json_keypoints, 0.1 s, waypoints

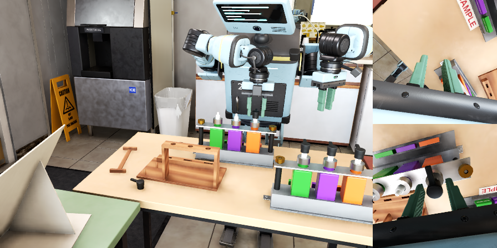R 534 21 200, 0 0 -100, 0 100 0, 39. L 560 250 252, 0 0 -100, 68 -73 0, 27. Base. Camera 1718 81 576, -91 -25 -34, -27 96 0
{"right": {"points": [533.8, 21.2, 320.1, 533.5, -8.1, 200.1, 533.6, 50.5, 200.1]}, "left": {"points": [559.9, 250.6, 371.7, 576.0, 233.2, 251.7, 544.1, 267.4, 251.6]}, "base": [0.0, 0.0, 0.000]}

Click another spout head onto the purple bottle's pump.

{"right": {"points": [534.3, 20.8, 322.2, 534.0, -8.4, 202.2, 533.5, 50.1, 202.2]}, "left": {"points": [560.8, 250.2, 371.5, 575.8, 232.7, 251.5, 544.0, 266.9, 251.6]}, "base": [0.1, -0.1, 0.000]}
